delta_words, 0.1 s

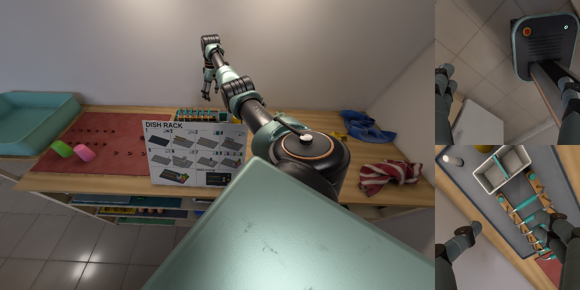R -29 457 724, 0 100 0, -56 0 -83, 65, tips 0 -42 146, 12 41 147, -12 41 147. L -237 735 -217, 6 100 -1, 75 -4 66, 126, tips 0 75 145, 12 -74 147, -12 -74 147. Base. Head -50 51. Camera 1522, 0 78 63, 100 0 0

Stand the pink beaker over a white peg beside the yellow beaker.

R left 25 down 27 near 6 tipaway 0 open 1t500500500i500500500m500501500 L right 0 B500500500 E500500
